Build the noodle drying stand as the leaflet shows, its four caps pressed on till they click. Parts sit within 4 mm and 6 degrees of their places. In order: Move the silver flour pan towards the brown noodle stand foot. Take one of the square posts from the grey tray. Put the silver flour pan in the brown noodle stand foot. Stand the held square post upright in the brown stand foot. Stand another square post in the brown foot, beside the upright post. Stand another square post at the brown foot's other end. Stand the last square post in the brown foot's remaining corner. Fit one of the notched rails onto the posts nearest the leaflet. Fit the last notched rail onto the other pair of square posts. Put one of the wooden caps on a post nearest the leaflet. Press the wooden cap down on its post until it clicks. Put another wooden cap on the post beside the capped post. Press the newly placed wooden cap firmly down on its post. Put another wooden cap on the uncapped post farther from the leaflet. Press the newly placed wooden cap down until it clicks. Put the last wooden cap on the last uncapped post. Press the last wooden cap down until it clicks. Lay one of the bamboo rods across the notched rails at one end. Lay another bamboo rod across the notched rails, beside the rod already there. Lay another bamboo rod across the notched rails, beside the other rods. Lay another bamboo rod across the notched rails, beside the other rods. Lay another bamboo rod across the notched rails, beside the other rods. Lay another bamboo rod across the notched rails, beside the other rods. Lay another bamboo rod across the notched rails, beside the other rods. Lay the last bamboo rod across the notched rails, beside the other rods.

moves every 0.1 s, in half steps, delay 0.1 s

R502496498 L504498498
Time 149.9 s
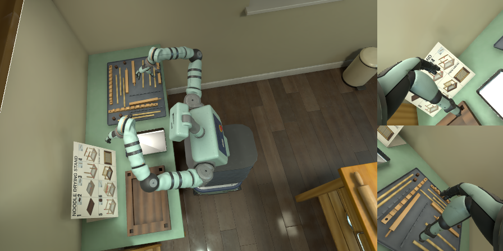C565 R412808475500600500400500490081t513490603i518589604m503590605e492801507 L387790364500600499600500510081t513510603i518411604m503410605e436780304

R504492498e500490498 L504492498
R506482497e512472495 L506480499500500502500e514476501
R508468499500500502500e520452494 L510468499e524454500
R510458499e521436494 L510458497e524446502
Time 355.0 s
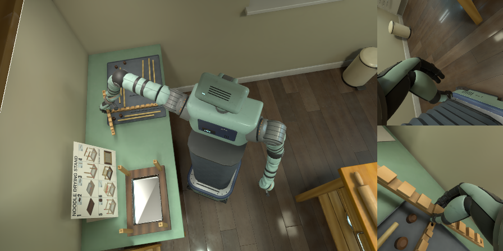C565 R340850436499600500401499485017t509523606i517551605m503556605e398745430 L601937333461591511420472447030t513482604i517439605m503440605e599825355

B529517500
B520512500
B511507500
hold
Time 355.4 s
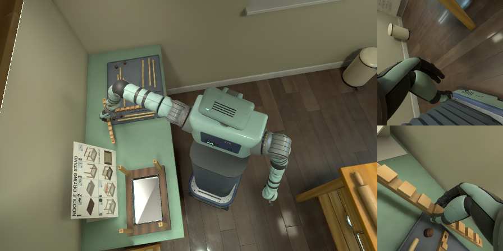C565 R342850422499600500401499484017t509523606i517551605m503556605e400745414 L603937319461591511420472447030t513482604i517439605m503440605e602825340

hold
hold
hold
hold
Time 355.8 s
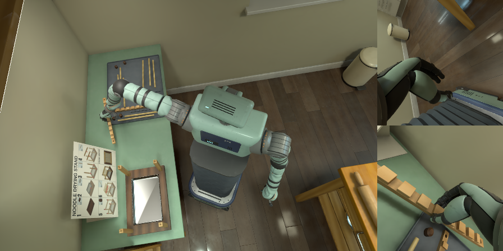C565 R342850424499600499401499484017t509523606i517550605m503556605e400745413 L603936320461592510420472447030t513482604i517439605m503440605e602825338

hold
hold
hold
hold
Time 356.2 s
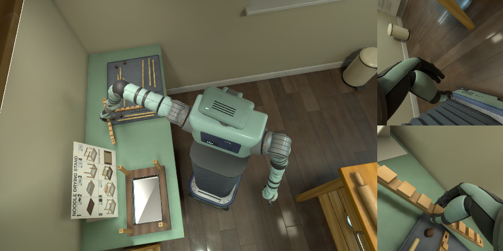C565 R342850423499600500401499484017t509523606i517550605m503556605e400745413 L603936320461591510420472447030t513482604i517439605m503440605e602825338

R505476491486510501500
R508450483472520501500
R514434477462526502500
R515426472456532502500
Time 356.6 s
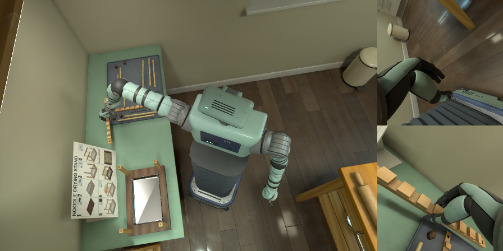C565 R343843420497599486400496495017t509523606i517551605m503556605e400741412 L603936320461592510420472447030t513482604i517439605m503440605e602825338

R517426470450534501500
R517430468446536501500
R515438468446536499500
R517446468445534497500
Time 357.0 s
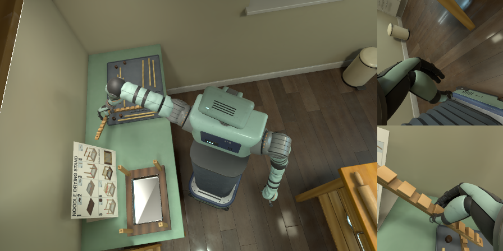C565 R346828413487586452403498523017t509523606i517550605m503556605e400730406 L603936320461591510420472447030t513482604i517439605m503440605e602825338

R517450466445534497500
R517454466445534497500
R519458464443534498500
R517460464443534498500
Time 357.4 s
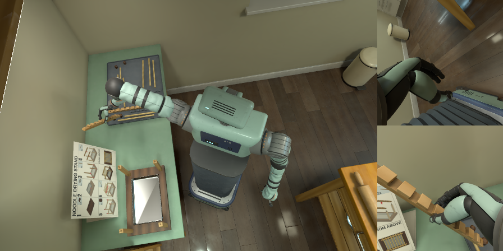C565 R349817405472561426412515545017t509523606i517551605m503556605e401725402 L603936320461591510420472447030t513482604i517439605m503440605e602825338

R517462464443532496500
R519464464443530496500
R518466462443530494500
R518468460443530494500
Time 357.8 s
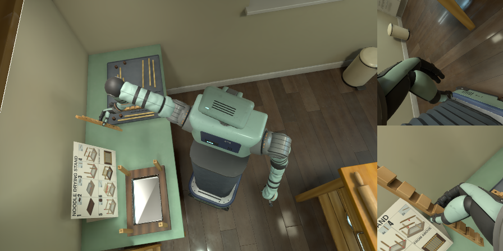C565 R352808397453527416426540554017t509523606i517551605m503556605e402721400 L603936320461592510420472447030t513482604i517439605m503440605e602825338

R518468458443530494500
R518468458443528494500
R518470458445528493500
R518470458443528492500
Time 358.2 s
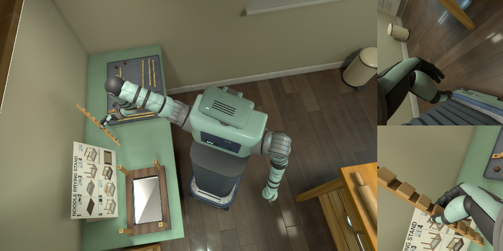C565 R355801388434494425441566546017t509523606i517551605m503556605e403718399 L603936320461591510420472447030t513482604i517439605m503440605e602825338

R518472456443526492500
R518474456443526492500
R516472456443528492500
R516472454443528492500
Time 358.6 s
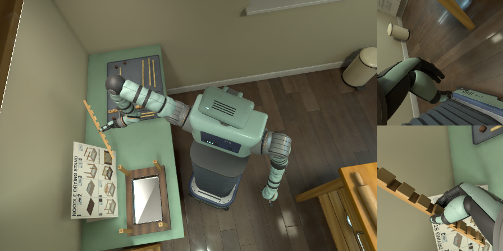C565 R358794380419470449454586524017t509523606i517551605m503556605e405716400 L603936320461591510420472447030t513482604i517439605m503440605e602825338

R517474452443526492500
R517474452443526492500
R517474452443526492500
R515476452443526492500
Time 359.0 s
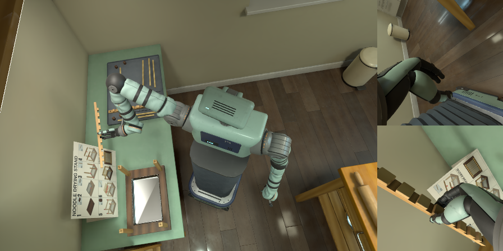C565 R361789371409461484462592492017t509523606i517551605m503556605e405716401 L603936320461591510420472447030t513482604i517439605m503440605e602825338

R515476452443526492500
R515476452443526492500
R515478450443526492500
R515478450443526492500
